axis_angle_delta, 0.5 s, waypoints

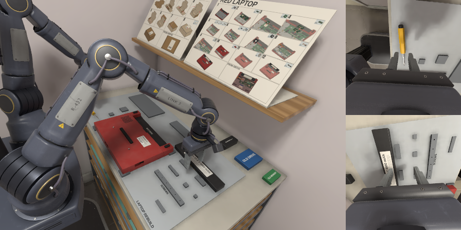R 527 -307 91, 0 0 -100, -100 2 0, 58. L 329 298 81, 0 0 -100, 100 -1 0, 27. Base. Camera 134 -632 620, 53 64 -55, 81 -58 10

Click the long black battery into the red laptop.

right position: 5.7 2.7 -2.1; rotation: 0.55 -0.82 -0.12 0.3
left position: 0.4 0.2 1.1; rotation: 0.01 0.00 -1.00 40.7; gripper: 8.0
base: 0.0 0.0 0.0
